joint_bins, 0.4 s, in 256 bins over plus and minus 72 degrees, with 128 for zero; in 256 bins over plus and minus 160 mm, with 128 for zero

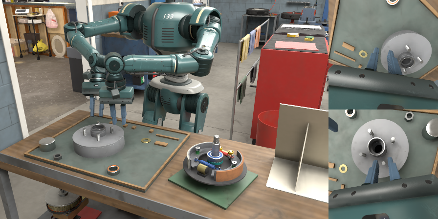R joints 85 20 -103 92 -117 53 -132, 535 17 979, 40 30 -86, 58 -82 -1, 23. L joints 74 26 -72 70 -106 96 72, 560 165 999, -3 0 -100, 51 -86 -2, 22. Torso joints 489. Base. Camera 1233 866 1444, -74 -55 -39, -60 80 0

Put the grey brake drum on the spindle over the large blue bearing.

128 128 128 128 128 128 128 53 130 103 126 96 122 120 147 52 128 128 128 128
